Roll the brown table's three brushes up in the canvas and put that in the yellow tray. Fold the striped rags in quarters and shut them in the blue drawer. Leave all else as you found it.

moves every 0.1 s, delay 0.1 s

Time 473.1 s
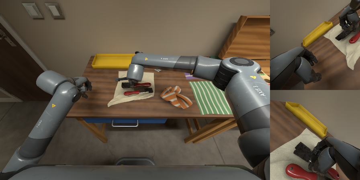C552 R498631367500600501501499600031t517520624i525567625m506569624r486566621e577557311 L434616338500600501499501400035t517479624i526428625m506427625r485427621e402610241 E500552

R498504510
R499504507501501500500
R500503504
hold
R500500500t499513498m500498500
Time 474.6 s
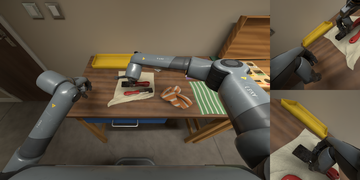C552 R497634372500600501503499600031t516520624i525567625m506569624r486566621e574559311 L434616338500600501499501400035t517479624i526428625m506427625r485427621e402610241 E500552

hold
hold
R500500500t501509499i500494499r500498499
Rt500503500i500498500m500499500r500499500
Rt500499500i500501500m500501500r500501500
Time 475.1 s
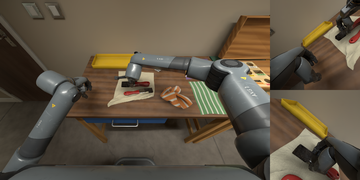C552 R497634372500600501503499600032t516520624i525567625m506569624r486566621e574559311 L434616338500600501499501400035t517479624i526428625m506427625r485427621e402610241 E500552

Rt500499500m500502500
Rt500499500i500502500m500502500r500502500
Rt500498500i500503500m500503500r500503500
Rt500495500i501507500m500506500r499507500
Rt500497500i501507500r499509500
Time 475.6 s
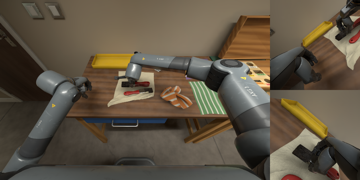C552 R497634372500600501503499600038t516517624i526571625m506572625r485570621e574559311 L434616338500600501499501400035t517479624i526428625m506427625r485427621e402610241 E500552

Rt501500500m500504500
hold
hold
hold
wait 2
R500495500
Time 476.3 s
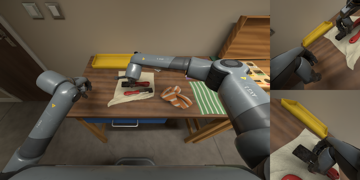C552 R497634372500600501503499600044t517516624i526577625m506577625r485578621e573559311 L434616338500600501499501400035t517479624i526428625m506427625r485427621e402610241 E500552

R500490500
R500486500
R500486498
R501490493500498500500
R502495487500496500500
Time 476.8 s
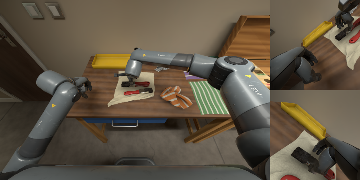C552 R497628371500600501501499600044t517516624i526577625m506577625r485578621e576556311 L434616338500600501499501400035t517479624i526428625m506427625r485427621e402610241 E500552

R502497478499495500500
R503498471499495500500
R503499471500495500500
R502500475500495500500
R502502483500496500500
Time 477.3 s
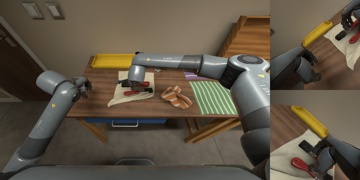C552 R498627357500600501492499600044t517516624i526577625m506577625r485578621e583554309 L434616338500600501499501400035t517479624i526428625m506427625r485427621e402610241 E500552

R501504491
R500508495499499500500
R500511497499499500500
R500511498500499500500
R500509499
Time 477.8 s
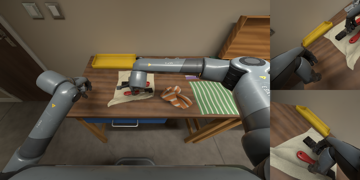C552 R498632354500600501489499599044t517516624i526577625m506577625r485578621e583556308 L434616338500600501499501400035t517479624i526428625m506427625r485427621e402610241 E500552

hold
R501501500
hold
hold
R500501500
R500503500
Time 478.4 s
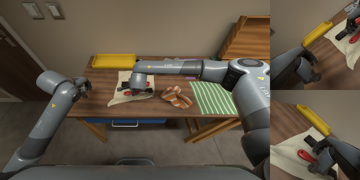C552 R498633354500600501489499599044t517516624i526577625m506577625r485578621e583557308 L434616338500600501499501400035t517479624i526428625m506427625r485427621e402610241 E500552

R501505500
R501507500
R501507499
R501506499
R501505499
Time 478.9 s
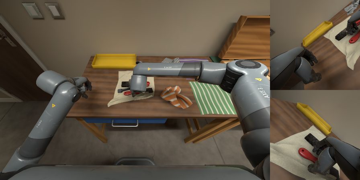C552 R499636354500600501489499599044t517516624i526577625m506577625r485578621e583558308 L434616338500600501499501400035t517479624i526428625m506427625r485427621e402610241 E500552

R501504500
hold
R500501500
hold
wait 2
Rt500507500i499494500m500495500r501494500
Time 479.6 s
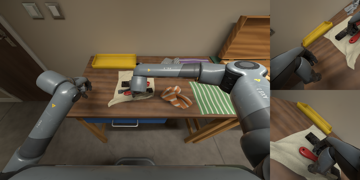C552 R499637354500600501489499599044t517516624i526577625m506577625r485578621e583559308 L434616338500600501499501400035t517479624i526428625m506427625r485427621e402610241 E500552

R500500501
Ri499494500m500495500r501494499
Rt500505500i499493500m500495500r501494499
Rt500504500i499493500m500495500r500494500
Rt500504500i499493500m500495500
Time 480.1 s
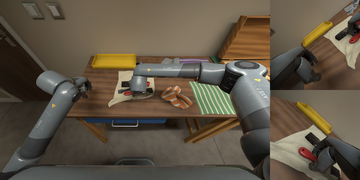C552 R499637354500600501489499599028t517524624i525566625m506569625r486568621e583559308 L434616338500600501499501400035t517479624i526428625m506427625r485427621e402610241 E500552

Rt500505500i499493499m500495500r500495500
Rt500505500i499493499m500495500r500501500
Rt500501500i500497500m500495500r500501500
Ri500499500m500495500
Rt500503499i500498499m500499500
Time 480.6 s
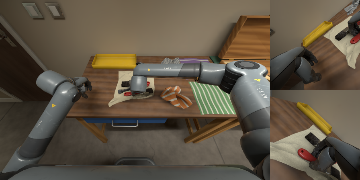C552 R499637354500600501489499599020t517525624i525561625m506562625r486567621e583559308 L434616338500600501499501400035t517479624i526428625m506427625r485427621e402610241 E500552

Rt501509498i500495498m500499499r500499500
Rt501513497i499493498m500498498r500498499
Rt501516496i499491497m500497498
R500499501
R500498501
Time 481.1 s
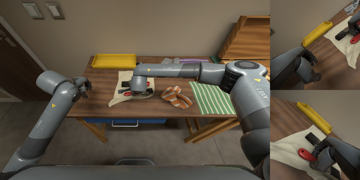C552 R499637354500600501489499599018t516527624i525561625m506562624r486565620e583559308 L434616338500600501499501400035t517479624i526428625m506427625r485427621e402610241 E500552

R500496502t502514497
R499494502
R499492502
R499492501
R499491501500502500500
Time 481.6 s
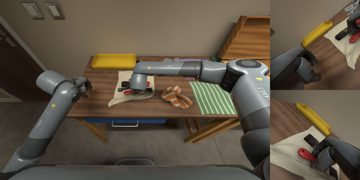C552 R499634355500600501489499599018t516528624i525561625m506562624r486565620e583557308 L434616338500600501499501400035t517479624i526428625m506427625r485427621e402610241 E500552

R499490502
R498489502500502500500
R498490502500503500500e497500501
R498492501
R498494501500501500500
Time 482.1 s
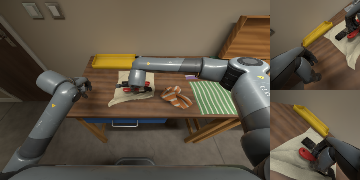C552 R498629356500600501494499600017t516528624i525561625m506562624r486565620e582556309 L434616338500600501499501400035t517479624i526428625m506427625r485427621e402610241 E500552

hold
R500499500
hold
hold
R499497501500501497500
R498494503500503494500
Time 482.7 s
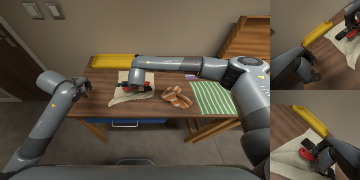C552 R497628356501600501495499600017t516528624i525561625m506562624r486565620e581555309 L434616338500600501499501400035t517479624i526428625m506427625r485427621e401610241 E500552

R496493505501505491500
R495494507501506490500
R495495511500505493500
R496498514500503497500
R496500517500502500500
